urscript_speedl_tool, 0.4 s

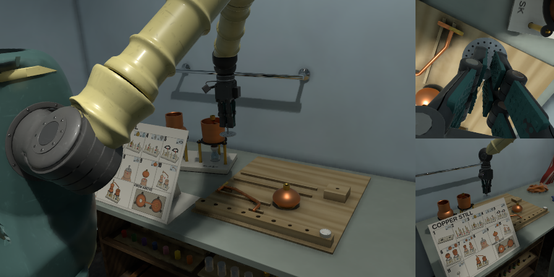R 47 399 1257, 0 100 -1, 41 1 91, 8. Camera 1397, -2 34 94, 100 6 0

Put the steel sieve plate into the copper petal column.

speedl(in_tool([0.219, 0.082, -0.064, 0.01, 0.00, -0.08]), a=5)
rq_move(255)
